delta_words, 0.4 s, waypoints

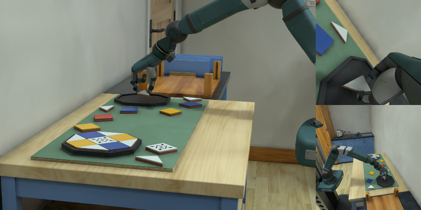R -44 355 1778, 3 98 18, -99 0 15, 12, tips 16 28 124, 15 66 125, 6 44 68. Camera 408, 0 22 97, 100 -2 0

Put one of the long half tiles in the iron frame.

R right 1 down 18 away 2 tipaway 0 close 12t500504499i500497499m500500500
